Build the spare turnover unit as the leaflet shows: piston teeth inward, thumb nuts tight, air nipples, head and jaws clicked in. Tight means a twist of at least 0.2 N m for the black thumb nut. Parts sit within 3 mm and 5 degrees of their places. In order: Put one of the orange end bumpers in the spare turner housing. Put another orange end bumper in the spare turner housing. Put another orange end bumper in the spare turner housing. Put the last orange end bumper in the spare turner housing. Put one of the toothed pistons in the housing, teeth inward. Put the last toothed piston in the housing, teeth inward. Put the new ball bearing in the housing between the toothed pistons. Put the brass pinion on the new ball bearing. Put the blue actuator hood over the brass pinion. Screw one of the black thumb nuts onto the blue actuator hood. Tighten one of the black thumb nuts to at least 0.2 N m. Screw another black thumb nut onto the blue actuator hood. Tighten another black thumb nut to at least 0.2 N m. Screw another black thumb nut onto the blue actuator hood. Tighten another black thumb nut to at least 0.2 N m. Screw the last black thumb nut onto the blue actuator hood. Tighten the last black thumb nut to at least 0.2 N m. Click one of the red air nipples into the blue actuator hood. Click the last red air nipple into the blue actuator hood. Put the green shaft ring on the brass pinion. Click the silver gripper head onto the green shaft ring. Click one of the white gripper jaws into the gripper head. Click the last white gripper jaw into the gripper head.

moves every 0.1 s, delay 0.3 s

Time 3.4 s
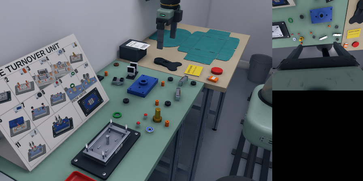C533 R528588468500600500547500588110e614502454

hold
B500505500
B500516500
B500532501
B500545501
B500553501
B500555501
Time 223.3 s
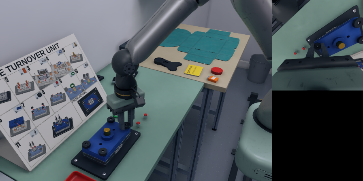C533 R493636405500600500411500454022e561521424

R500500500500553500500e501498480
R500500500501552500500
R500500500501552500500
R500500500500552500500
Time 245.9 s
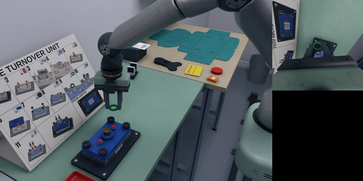C533 R481630421500600500599500489032e556526397

R496498464
R497504477500499500500
R499507488
R500506496
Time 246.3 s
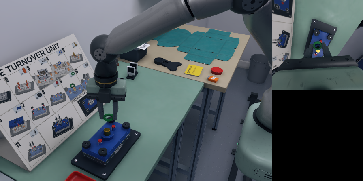C533 R479625400500600500600500494032e559526389

hold
hold
hold
hold
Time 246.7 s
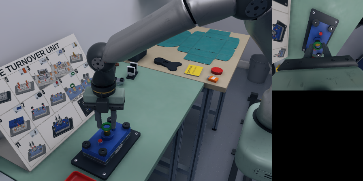C533 R479627394500600500600500494032e559527385

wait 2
R499504500
R499508501
R500510501
R500510500
R500510500
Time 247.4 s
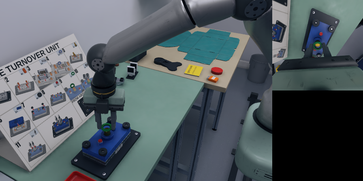C533 R479627394500600500600500494032e558527385

R500510500
R500507500
hold
hold
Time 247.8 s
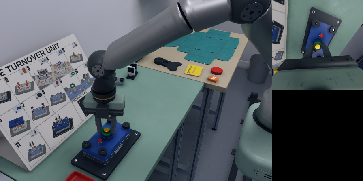C533 R478632394500600500600500494032e557529385

R500500500500500500515
R500500500500500500510
hold
hold
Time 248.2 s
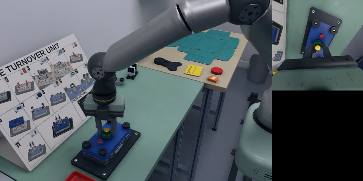C533 R478633394500600500600500494032e556530385

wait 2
R500493501
R501487506
R503486522
R505490539500501500532
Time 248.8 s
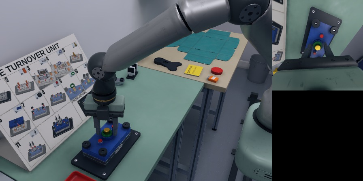C533 R478634394500600500600500494042e556530385

R506496549
R506502551500501500500
R506505551500502499500
R506505552
